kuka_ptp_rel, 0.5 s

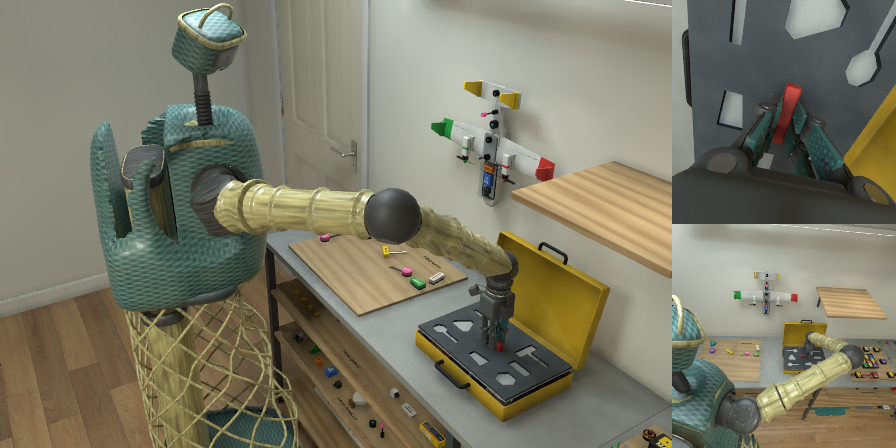R joints 113 49 36 94 -75 -54 -76, 763 -418 98, 0 -1 -100, 95 32 0, 16. Torso joints 792. Base. Camera 80 -1703 1188, 17 87 -46, 98 -20 -2

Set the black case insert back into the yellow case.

PTP_REL {A1 -1.08, A2 -0.46, A3 -0.20, A4 -0.62, A5 -0.06, A6 1.04, A7 -0.30}
GRIP(0.0)
